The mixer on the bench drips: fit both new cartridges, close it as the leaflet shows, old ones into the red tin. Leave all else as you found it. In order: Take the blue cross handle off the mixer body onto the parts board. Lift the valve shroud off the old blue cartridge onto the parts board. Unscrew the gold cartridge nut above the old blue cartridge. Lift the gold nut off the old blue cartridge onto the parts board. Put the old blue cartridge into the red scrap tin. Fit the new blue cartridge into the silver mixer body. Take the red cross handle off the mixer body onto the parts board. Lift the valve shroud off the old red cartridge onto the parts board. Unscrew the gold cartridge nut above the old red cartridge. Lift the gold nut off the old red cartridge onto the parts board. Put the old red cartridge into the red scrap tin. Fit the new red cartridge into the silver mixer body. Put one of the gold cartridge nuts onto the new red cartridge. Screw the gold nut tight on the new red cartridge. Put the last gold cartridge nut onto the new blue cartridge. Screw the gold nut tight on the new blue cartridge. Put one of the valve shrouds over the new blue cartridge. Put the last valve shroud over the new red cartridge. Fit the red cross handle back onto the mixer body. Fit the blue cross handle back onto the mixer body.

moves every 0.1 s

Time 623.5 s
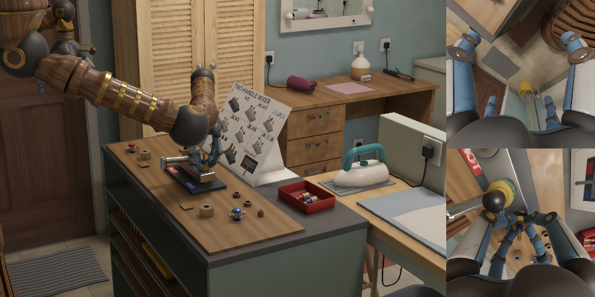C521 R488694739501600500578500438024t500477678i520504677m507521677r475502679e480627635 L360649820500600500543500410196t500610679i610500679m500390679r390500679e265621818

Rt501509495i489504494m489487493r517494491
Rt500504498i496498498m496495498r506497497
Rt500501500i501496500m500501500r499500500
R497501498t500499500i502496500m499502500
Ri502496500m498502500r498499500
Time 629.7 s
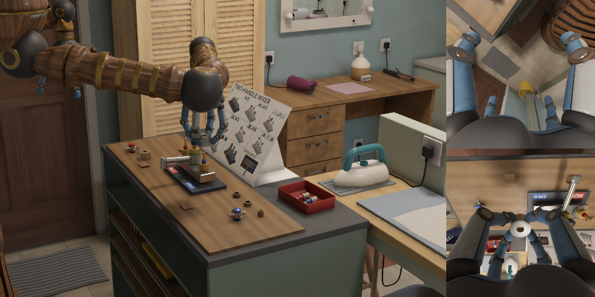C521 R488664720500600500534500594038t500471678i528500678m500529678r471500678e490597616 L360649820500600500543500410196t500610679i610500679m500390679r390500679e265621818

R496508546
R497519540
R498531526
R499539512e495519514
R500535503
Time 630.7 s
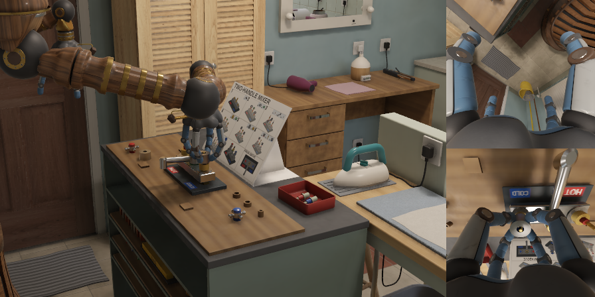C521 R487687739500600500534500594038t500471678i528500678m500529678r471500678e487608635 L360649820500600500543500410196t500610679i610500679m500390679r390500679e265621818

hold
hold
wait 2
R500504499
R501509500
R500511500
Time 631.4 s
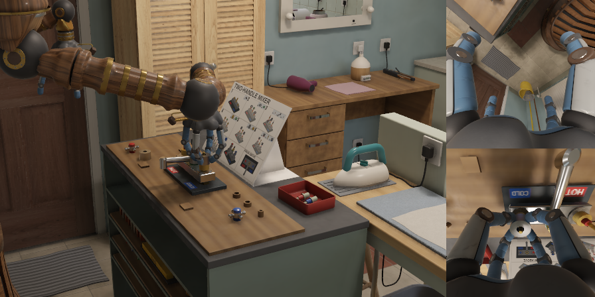C521 R487689739500600500534500594038t500471678i528500678m500529678r471500678e487610635 L360649820500600500543500410196t500610679i610500679m500390679r390500679e265621818

R500510499
R500507498
R500503498
R500501499e501496503
R499500500e501496504
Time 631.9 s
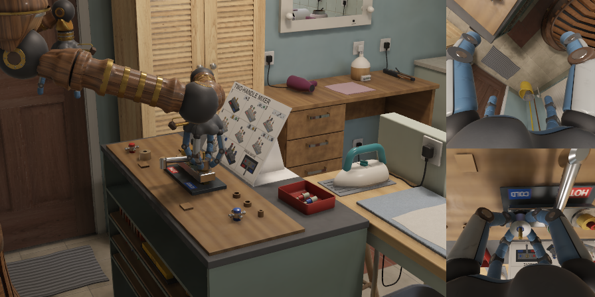C521 R487693739500600500534500594037t500471678i528500678m500528678r471500678e487611635 L360649820500600500543500410196t500610679i610500679m500390679r390500679e265621818

R498499499e500500502
hold
R500499497
R500500497
R500503498
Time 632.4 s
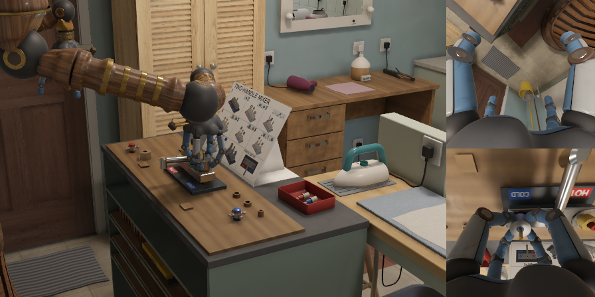C521 R487693739500600500534500594037t500471678i528499678m500528678r471500678e487611635 L360649820500600500543500410196t500610679i610500679m500390679r390500679e265621818

R500505499
hold
R499501499
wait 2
R500500499t500506497i491500496m500491496r509500496
Rt500499500i499500500m500499500r501500500
Ri501500500m500501500r499500500
Rt500499500i501500500m500502500r499500500
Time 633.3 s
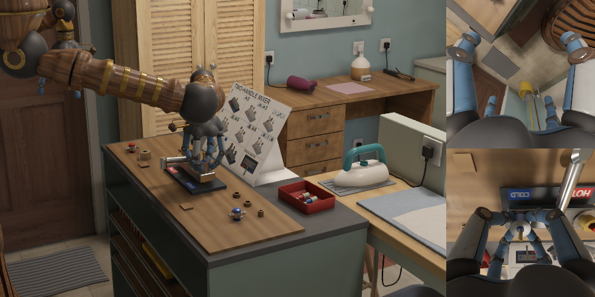C521 R487694739500600500534500594040t500469678i529499679m500529679r469500679e486612635 L360649820500600500543500410196t500610679i610500679m500390679r390500679e265621818

Rt500499500i502500500m500502500r498500500
Rt500498500i502500500m500503500r497500500
R499498499t500494500i506501500m500506500r495500500
R499496499t500495500
R499491499t500497500
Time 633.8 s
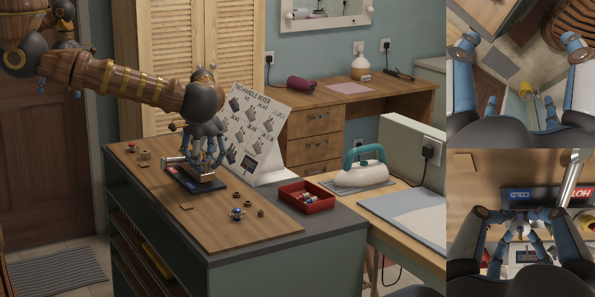C521 R487694739500600500534500594052t500464679i535500679m500535679r464500679e486611635 L360649820500600500543500410196t500610679i610500679m500390679r390500679e265621818

R499484498
R500474498
R500466499e505482502
R498465500e505480504
R495467503
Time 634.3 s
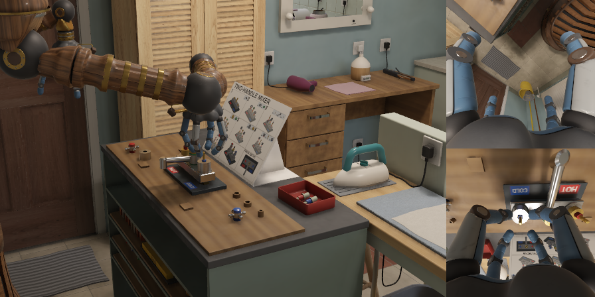C521 R487681739501600500534499594054t500463679i536500679m500537679r463500679e489604635 L360649820500600500543500410196t500610679i610500679m500390679r390500679e265621818

R487473514
R478479524
R471487532e496494539
R468492536e494493543
R466496538e491497544
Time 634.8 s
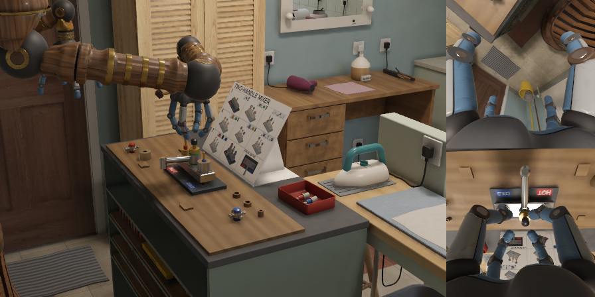C521 R474670754500600500534500594054t500463679i536500679m500537679r463500679e487599651 L360649820500600500543500410196t500610679i610500679m500390679r390500679e265621818

R466498537e488501544
R466500537e486502543
R467501537e484501543
R467502537e482500543
R466504537
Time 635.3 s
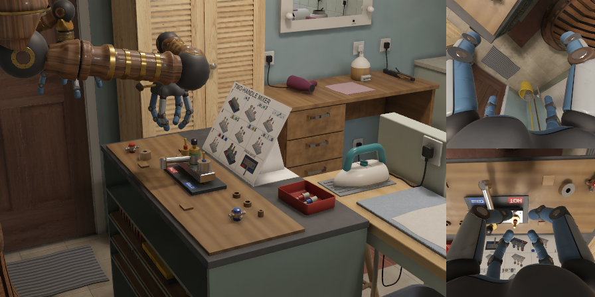C521 R456670776500600499534501594054t500463679i536500679m500537679r463500679e479599674 L360649820500600500543500410196t500610679i610500679m500390679r390500679e265621818

R466506537
R467508537e474503542
R468511536e473502539
R468515535e470505539
R470522532e469510534
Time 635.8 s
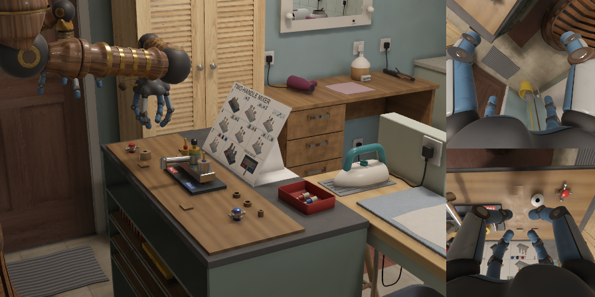C521 R437676798500600499534501594054t500463679i536500679m500537679r463500679e465601697 L360649820500600500543500410196t500610679i610500679m500390679r390500679e265621819

R474528527e470513529
R483531518e476515520
R491530509e483515511
R497524502e490512505
R500516498
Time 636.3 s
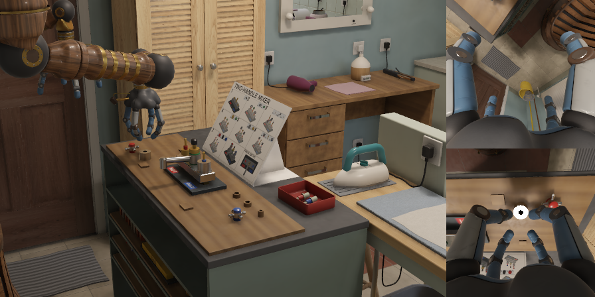C521 R429692807500600499534501594054t500463679i536500679m500537679r463500679e453608706 L360649820500600500543500410196t500610679i610500679m500390679r390500679e265621819

R500507498
hold
hold
R499504498
R499511498
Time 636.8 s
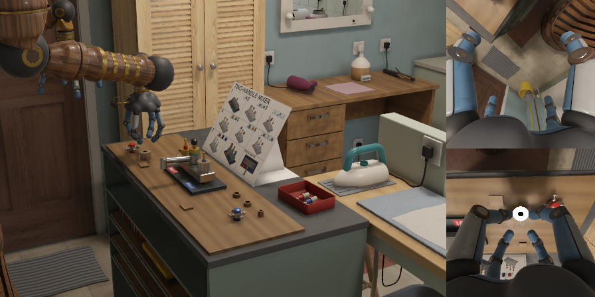C521 R429694807500600500534500594054t500463679i536500679m500537679r463500679e453609706 L360649820500600500543500410196t500610679i610500679m500390679r390500679e265621818

R499518498
R498523498
R498526498
R499524499t500502500i497500500m500497500r503500500e491509503
R500517499t500504500i495500500m500495500r505500500
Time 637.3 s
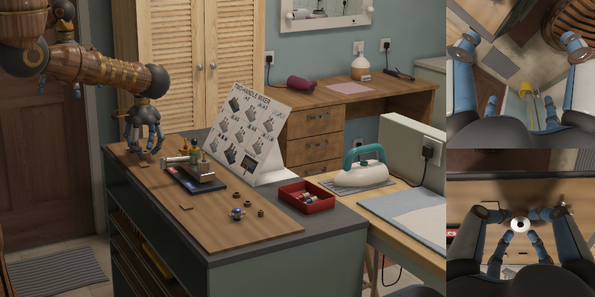C521 R429708807500600500534500594053t500464679i536500679m500536679r464500679e449615707 L360649820500600500543500410196t500610679i610500679m500390679r390500679e265621819

R500510498t500504500i495500500
R500505498t500504500i495500500m500495500r505500500
Rt500504500i495500500m500495500r505500500
Rt500504500i495500500m500495500r505500500
Rt500504501i500500499m500499500r501500500
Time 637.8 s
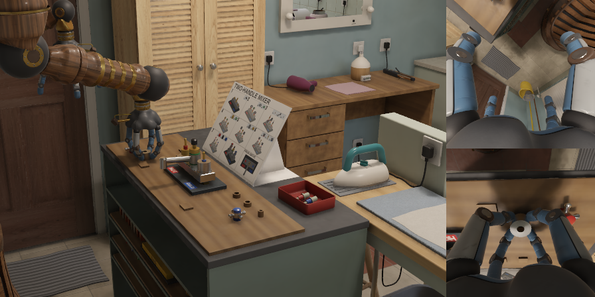C521 R429711807500600500534500594040t500470679i530500680m500530680r470500680e449617707 L360649820500600500543500410196t500610679i610500679m500390679r390500679e265621819

Rt500504498i492500496m500493496r508501496
Rt500508495i485500492m500485492r515500492
R499498499t500508495
R499491499i486500494m500487494r513500494
R500481498t500509495i484501493m500485493r515501493
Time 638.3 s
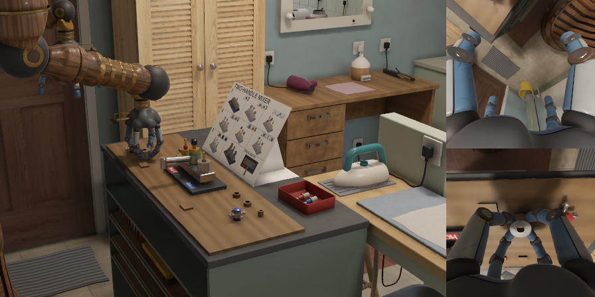C521 R429709807500600500534500594038t500471678i529500678m500529678r471499678e449616707 L360649820500600500543500410196t500610679i610500679m500390679r390500679e265621819

R501469497t500511495i482501492m500483492r517501492
R502458496t500512494i480500491m500481491r519501491e510480500
R505451494r519500491e513475499
R509449491e515476495
R514451487e516478493
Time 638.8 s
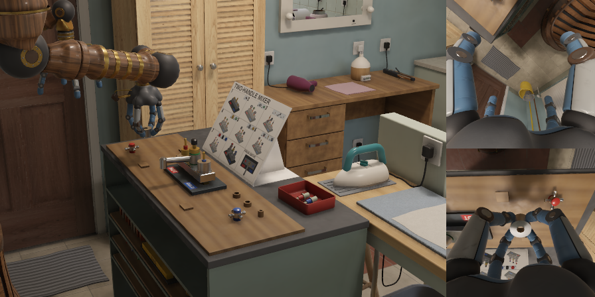C521 R432684804501600501534499594038t500471678i529500678m500528678r471499678e457606703 L360649820500600500543500410196t500610679i610500679m500390679r390500679e265621819

R519453484e518478488
R525458479e520481483
R531465474e521486479
R535473470e522490474
R538482468e522491471
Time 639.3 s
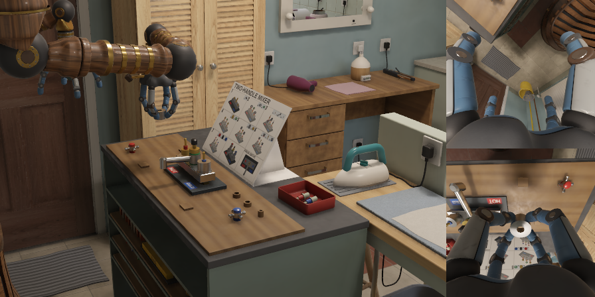C521 R448665791500600501534499594038t500471678i529500678m500528678r471499678e471596690 L360649820500600500543500410196t500610679i610500679m500390679r390500679e265621818

R541490466e521495468
R541498466e518500469
R537509469e514505471
R531520473
R521531481
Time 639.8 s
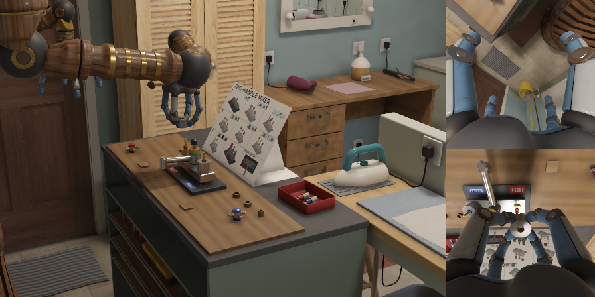C521 R469670775500600500534500594038t500471678i529500678m500528678r471499678e481598672 L360649820500600500543500410196t500610679i610500679m500390679r390500679e265621818

R511537490
R503533496e496515501
R500526498
R500518498
R499513498
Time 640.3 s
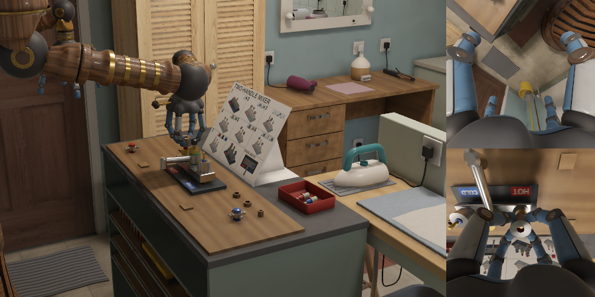C521 R470686774500600500534500594038t500471678i529500678m500528678r471499678e480606670 L360649820500600500543500410196t500610679i610500679m500390679r390500679e265621818

R499506498
hold
R500499499
hold
hold
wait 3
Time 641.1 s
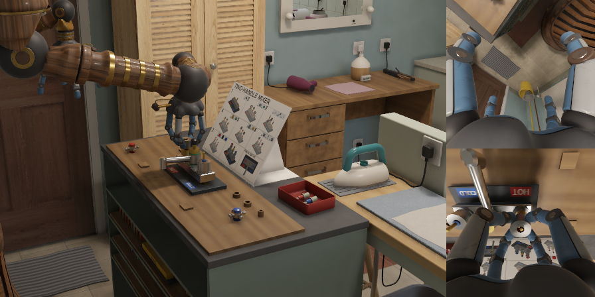C521 R470687774500600500534500594038t500471678i529500678m500528678r471499678e479607670 L360649820500600500543500410196t500610679i610500679m500390679r390500679e265621818

R498504499
R497509499
R497511499
R499510499
R500507499
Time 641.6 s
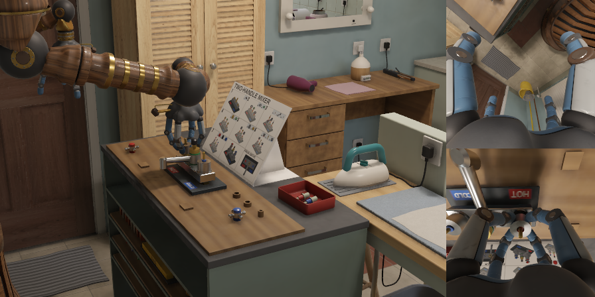C521 R470693774500600500534500594038t500471678i529500678m500528678r471499678e478610670 L360649820500600500543500410196t500610679i610500679m500390679r390500679e265621818

R500503499
hold
R499499499i481501491m501482492
R498499499
R498499498
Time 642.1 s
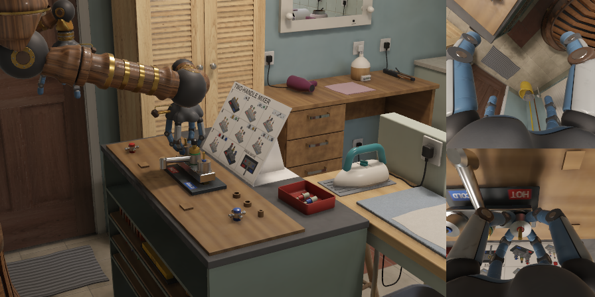C521 R470693774500600500534500594038t500471678i529500678m500529679r471499678e478611670 L360649820500600500543500410196t500610679i610500679m500390679r390500679e265621818

R499499497
R500500497
R500503498
R500505499e498500505
R499503499
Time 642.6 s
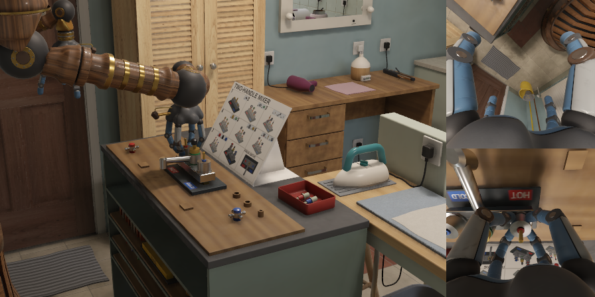C521 R470695774500600500534500594038t500471678i529500678m500528679r471499678e478611670 L360649820500600500543500410196t500610679i610500679m500390679r390500679e265621818

R499500499
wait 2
Rt500506498i490500496m500491496r510500496
Rt500501500i499500500m500499500r501500500
Rt500499500i501500500m500501500r499500500
R500500499t500499500i501500500m500501500r499500500
Rt500498499i502500499m500502499r498500499
Rt500498499i502500499m500503499r498500499
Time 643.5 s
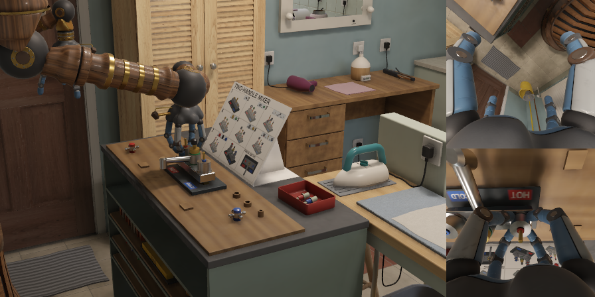C521 R470695774500600500534500594043t500468678i531500678m500531678r469499678e478611670 L360649820500600500543500410196t500610679i610500679m500390679r390500679e265621818

R499498498t500494500i506500500m500506500r494500500
R499496498t500495501
R500490499t500497501r496501501
R500483499t500502500i497500500m500497500r503501500
R499474499t500504500i495500500m500495500r505501500
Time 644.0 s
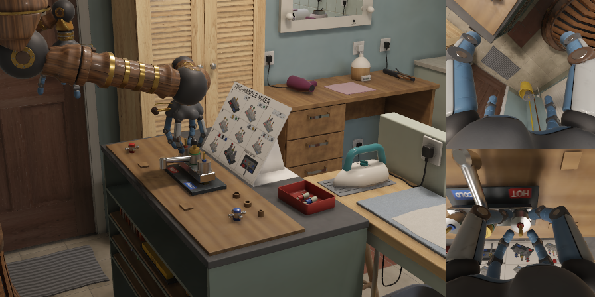C521 R470690774500600500534500594050t500465678i535500679m500535679r465500679e478609670 L360649820500600500543500410196t500610679i610500679m500390679r390500679e265621818

R499468498t500504500r505500500e504484502
R499469498t500504500i495500500m500495500r505500500e504483503
R499474500t500504500i495500500m500496500r504500500e502486505
R492482505t500504500r503500500
R484487513t500502499i496500498m500495498r505500498
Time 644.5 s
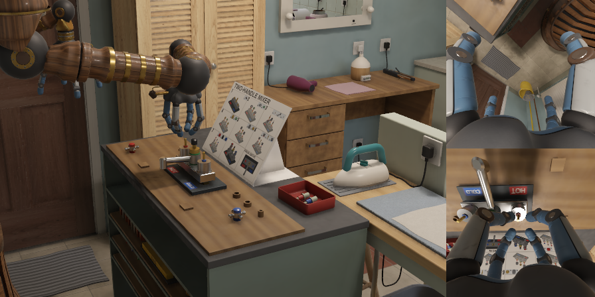C521 R467676776500600500534500594037t500471678i528500679m500528679r472500679e480602671 L360649820500600500543500410196t500610679i610500679m500390679r390500679e265621818

R473492522t500501500i499500500m500499500r501500500
R466495529t500503499i495500498m500495498r505500498e482497536
R463498532t500507497i489500495m500489495r511500495e479496539
R462499533t500500501i502500501m500502501r499500501e476498540
R462500532e474500538
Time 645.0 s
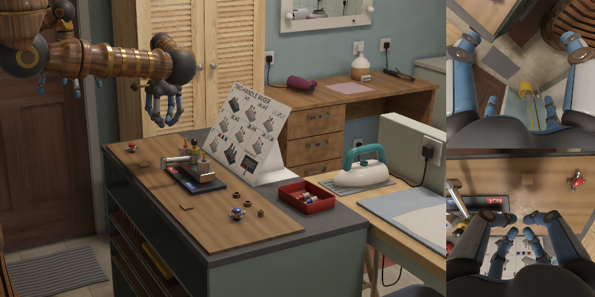C521 R448675794500600499534501594029t500474678i523500677m500523677r477500677e471600689 L360649820500600500543500410196t500610679i610500679m500390679r390500679e265621818

R462500532501499500500m500507503r493500503e472499537
R462501532e470499536
R462503532e467500536
R462505532e464501535
R463508532e461501534
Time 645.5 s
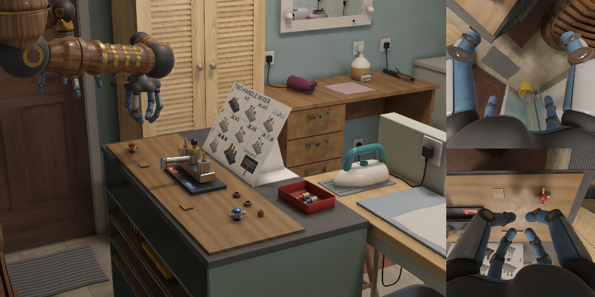C521 R427677813500600499533501594035t500472679i528500679m500528679r472500679e453600709 L360649820500600500543500410196t500610679i610500679m500390679r390500679e265621819

R464513531e457504534
R467518528e456506530
R476524520e463509522
R486526511
R494522503
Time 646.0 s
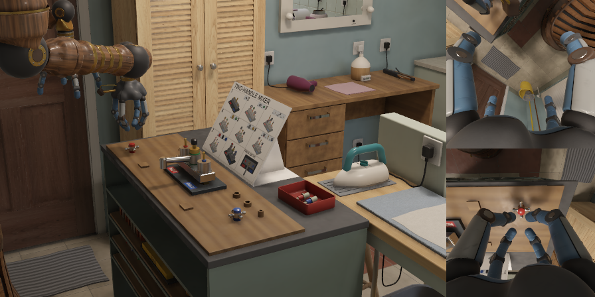C521 R414689825500600499533501594035t500472679i528500679m500528679r472500679e433603723 L360649820500600500543500410196t500610679i610500679m500390679r390500679e266621819

R499514499
R500507498
hold
hold
R500505498500499500500
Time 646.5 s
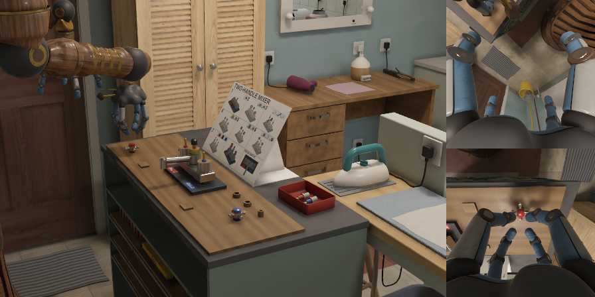C521 R414692825500600500533500594035t500472679i528500679m500528679r472500679e432606723 L360649820500600500543500410196t500610679i610500679m500390679r390500679e265621819

R500512498500498500500
R500520498500497500500
R500527499500496500500
R500530499
R499527498501499499500t500503500i497500500m500498500r503500500
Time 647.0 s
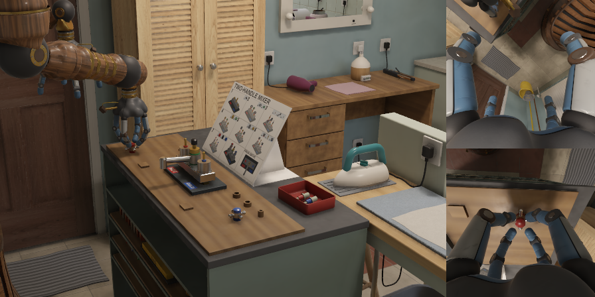C521 R414706825500600499528501596035t500473679i528500679m500528679r473500679e426611724 L360649820500600500543500410196t500610679i610500679m500390679r390500679e266621819

R499520498t500505500i495500500m500495500r505500500
R500512498t500505500i495500500r505500500e489503504
R500505498t500505500i495500500m500495500r505500500e492499504
Rt500505500i495500500m500495500r505500500
Rt500501500i494500500m500495500r505500500
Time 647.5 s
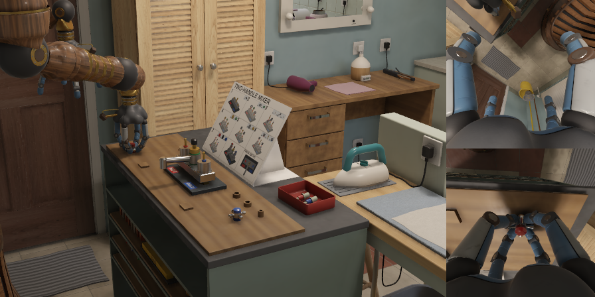C521 R414712825500600500528500596022t500480680i521500680m500521679r480500679e424614724 L360649820500600500543500410196t500610679i610500679m500390679r390500679e266621819

Ri497500500m500495500r506500500
Rt500504498i495500497m500496498r504500498
Rt500510495i488500493m500490494r511500493
Rt500514493i481500489m500483490r517500489
Rt500510495i485500492m500487492r514500492
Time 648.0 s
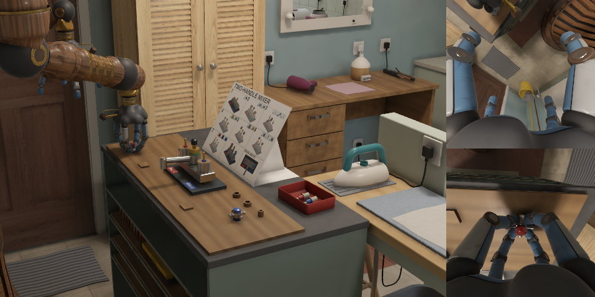C521 R414712825500600500528500596018t500481678i520500679m500519679r482500678e424614724 L360649820500600500543500410196t500610679i610500679m500390679r390500679e266621819

R499498497r513500493
Rm501487493
R499498498
hold
hold
hold
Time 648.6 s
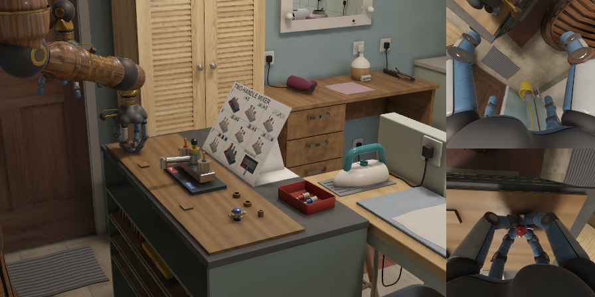C521 R414712825500600500528500596018t500481679i520500679m500519678r482500679e424614724 L360649820500600500543500410196t500610679i610500679m500390679r390500679e266621819

R499490498
R500481497
R502468496
R504457495i485498492
R507451491t500511494i483498490m502484491r516501491e521478496
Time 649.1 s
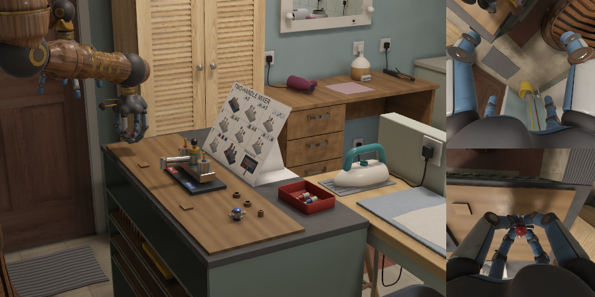C521 R415699824501600501528499596018t500481679i520500679m500519678r482500679e432609722 L360649820500600500543500410196t500610679i610500679m500390679r390500679e266621819

R511449487t500512493i481498489m502483490r517501490e525475493
R516451483499501501500t500513493i480499488m501482489r518501489
R521455479i480499489m501482490
R527461474
R531467470499501500500e532485476
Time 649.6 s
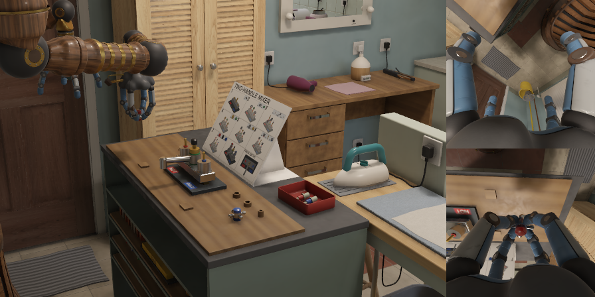C521 R425674814500600501529499596018t500482678i519500679m500519678r482500678e450599712 L360649820500600500543500410196t500610679i610500679m500390679r390500679e265621819

R534473467e532487473
R536479465499501501500e530492472
R538486464499502501500
R539490463
R539494462499501500500e525499466
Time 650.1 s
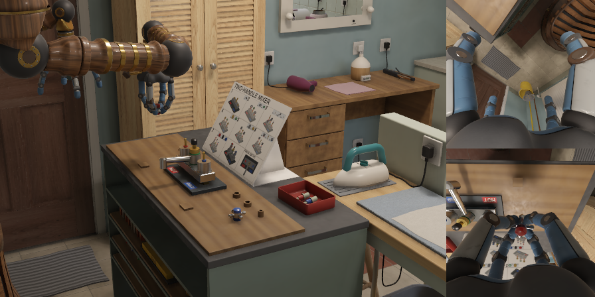C521 R445664796500600501531499595018t500482678i519500679m500519678r482500678e469595693 L360649820500600500543500410196t500610679i610500679m500390679r390500679e265621818

R539497462499501500500e523498466
R539499463499502501500
R538501464
R531503470499501500500
R523505477e508501482
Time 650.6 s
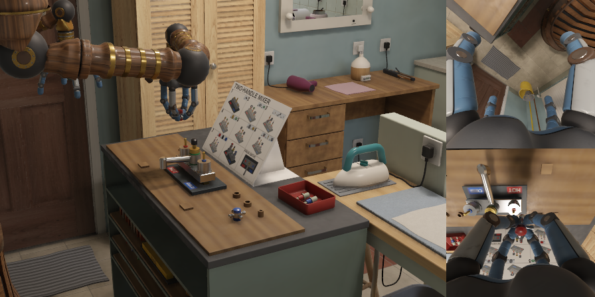C521 R466664777500600501533499594018t500482678i519500679m500519678r482500678e481597673 L360649820500600500543500410196t500610679i610500679m500390679r390500679e265621818

R513508486
R504508494
R500505498
hold
Ri480498488m502482490r518500490
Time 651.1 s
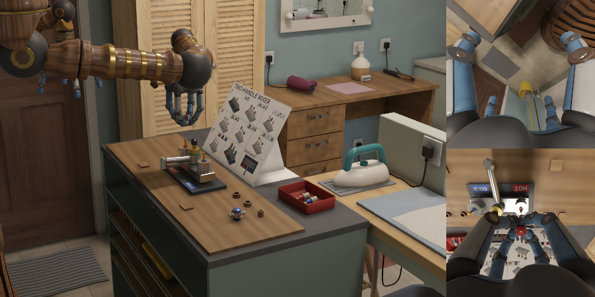C521 R470668774500600500533500594018t500482678i519500679m500519678r482500678e482598670 L360649820500600500543500410196t500610679i610500679m500390679r390500679e265621818

hold
hold
hold
hold
R500500499
hold
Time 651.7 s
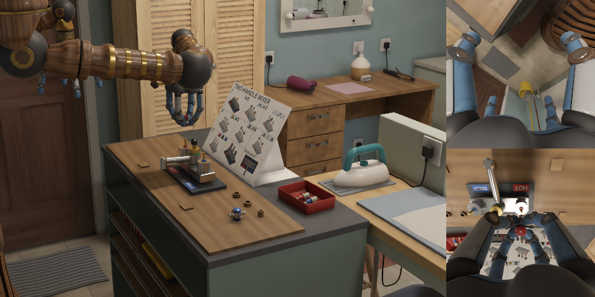C521 R470668774500600500533500594018t500481678i519500679m500519678r482500678e482598670 L360649820500600500543500410196t500610679i610500679m500390679r390500679e265621818

hold
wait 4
R499505499500496500500
R498513500500493500500
R498520499501494500500
R499523499501496500500
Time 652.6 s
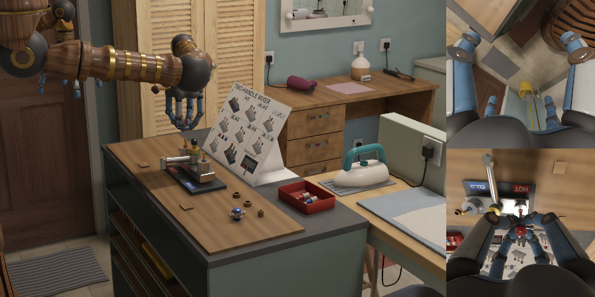C521 R470672774500600500527500596018t500481678i519500679m500519678r482500678e481601670 L360649820500600500543500410196t500610679i610500679m500390679r390500679e265621818

R499519498e497508504
R499511498m503482491r518501490
R500503499
R500501499
hold
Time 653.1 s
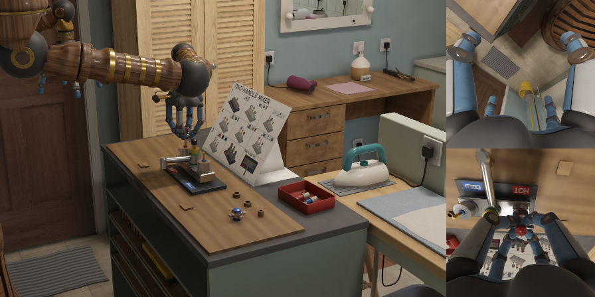C521 R470680774500600500525500597018t500481678i519500679m500519679r482500678e480604670 L360649820500600500543500410196t500610679i610500679m500390679r390500679e265621818

R499500499
hold
R498500498
R499500497
R500501497
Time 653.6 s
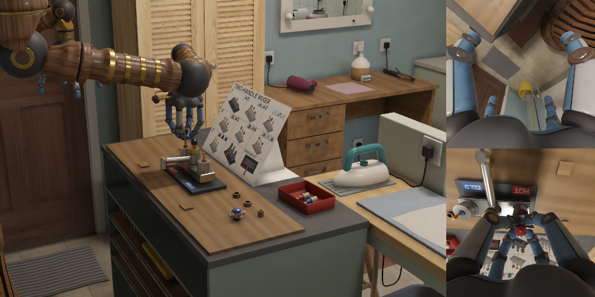C521 R470680774500600500525500597018t500481678i519500679m500519679r482500678e480604670 L360649820500600500543500410196t500610679i610500679m500390679r390500679e265621818

hold
hold
hold
R499503499
R499508499
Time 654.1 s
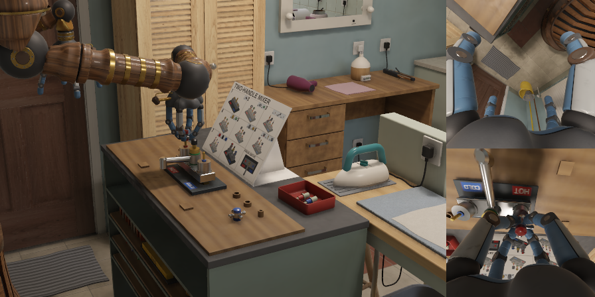C521 R470682774500600500525500597018t500481678i519500679m500519679r482500678e480605670 L360649820500600500543500410196t500610679i610500679m500390679r390500679e265621818

R499510499t500512494m503482489
R499510499
R499508499
R499506499
hold
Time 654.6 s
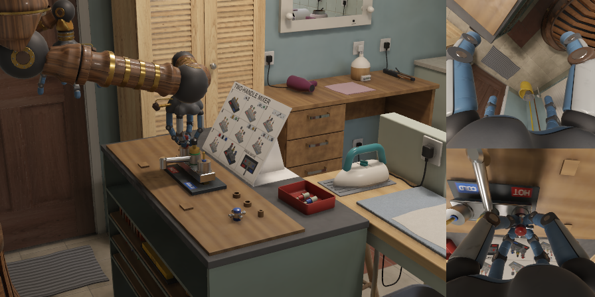C521 R470687774500600500525500597018t500481679i519500679m500519678r482500678e479608670 L360649820500600500543500410196t500610679i610500679m500390679r390500679e265621818

hold
hold
Rt500510495i485499492m502487493r514500493
Rt500503499i495500498m501495498r505500498
Rt500499500i501500500m500501500r499500500
Rt500499500i501500500m500501500
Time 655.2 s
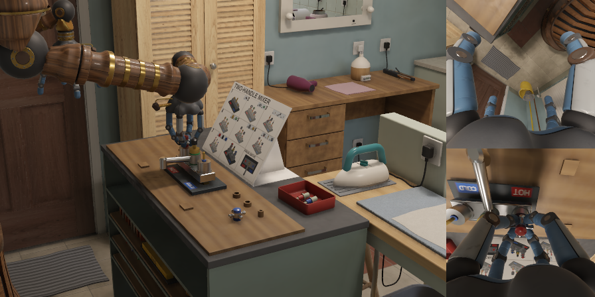C521 R470687774500600500525500597021t500480679i521500679m500520679r480500679e479608670 L360649820500600500543500410196t500610679i610500679m500390679r390500679e265621818

Rt500498499i501500499m500501499r498500499
R500499498t500498499i502500499m500502499r498500499
Rt500494500i506500500m500506500r494500500
R499496499t500494500i507500500m500507500r493500500
R499489499i504500501m500505501r495500501
